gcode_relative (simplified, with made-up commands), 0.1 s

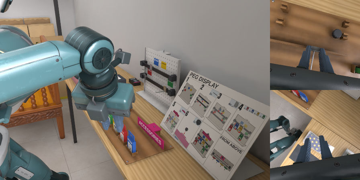R 306 -354 308, 25 34 -91, 79 -61 -1, 22. L 436 300 53, 52 4 -86, 9 -100 1, 21. Base. Camera 196 -765 574, 34 85 -39, 93 -37 0

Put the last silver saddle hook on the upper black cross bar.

T2 G91 G1 X0.0 Y0.0 Z7.0 A0.0 B0.0 C0.0 S0.0
